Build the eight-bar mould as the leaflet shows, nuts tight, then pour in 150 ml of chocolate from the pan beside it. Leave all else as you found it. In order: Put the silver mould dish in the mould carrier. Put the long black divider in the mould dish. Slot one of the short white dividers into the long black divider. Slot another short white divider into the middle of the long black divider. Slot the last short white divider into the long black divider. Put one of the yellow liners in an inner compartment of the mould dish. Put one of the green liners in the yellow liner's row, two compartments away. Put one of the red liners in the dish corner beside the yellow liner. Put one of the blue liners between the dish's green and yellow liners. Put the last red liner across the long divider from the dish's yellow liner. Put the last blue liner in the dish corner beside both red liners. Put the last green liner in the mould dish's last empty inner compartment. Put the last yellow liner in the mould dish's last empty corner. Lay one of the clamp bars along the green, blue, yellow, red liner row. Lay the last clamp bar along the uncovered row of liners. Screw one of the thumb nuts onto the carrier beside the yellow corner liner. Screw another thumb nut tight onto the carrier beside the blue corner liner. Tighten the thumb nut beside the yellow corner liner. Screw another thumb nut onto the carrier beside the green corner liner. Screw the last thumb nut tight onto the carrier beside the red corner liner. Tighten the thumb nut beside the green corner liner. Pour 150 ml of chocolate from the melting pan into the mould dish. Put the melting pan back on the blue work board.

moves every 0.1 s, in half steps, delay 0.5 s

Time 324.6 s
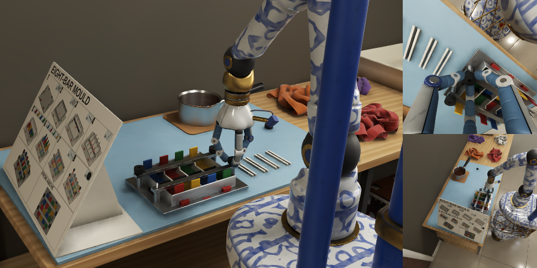C524 R522655560500600500412500453021t500481646i516509646m485509646e555534513

R499498498500612500500
R499498498500614500500
R499498498501614502500
R499498498501610502500
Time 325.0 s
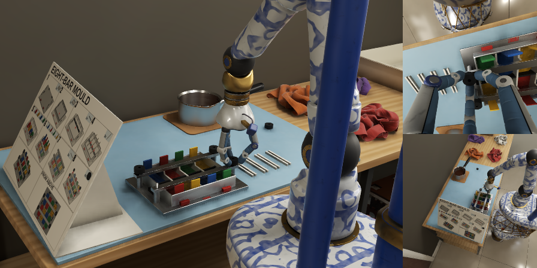C524 R522655560500600500406500535021t500481646i516509646m485509647e555534513

R499498498501612502500
R499498498501612502500
R499498498501612502500
R499498498501612502500
